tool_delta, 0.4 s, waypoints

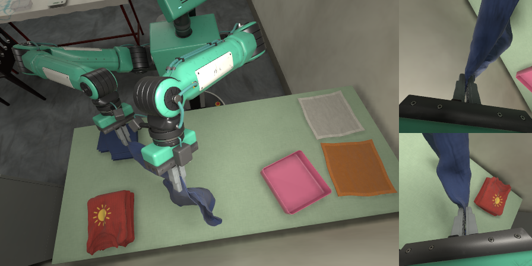R -292 562 226, 7 87 -49, -62 -35 -71, 3. L -74 424 59, 8 77 -63, 63 45 63, 4. Base. Camera 947, -6 91 40, 100 6 0

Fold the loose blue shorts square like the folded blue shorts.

R481480551506494500497 L524525544494505501502 B500500500
